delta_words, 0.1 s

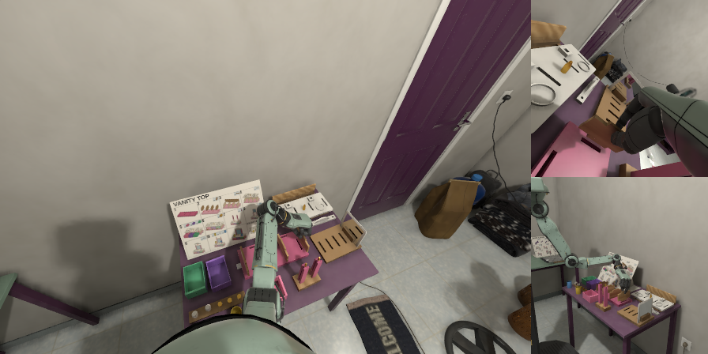R 175 848 498, 23 96 -18, 95 -18 26, 0, tips 19 45 148, 22 67 150, 8 53 77, -13 51 68. Base. Head -23 43. Camera 955, 0 69 73, 100 0 0

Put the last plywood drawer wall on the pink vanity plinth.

R left 4 near 1 tipaway 0t501509497i502492497m500500500r500500500 B500500500 E500500
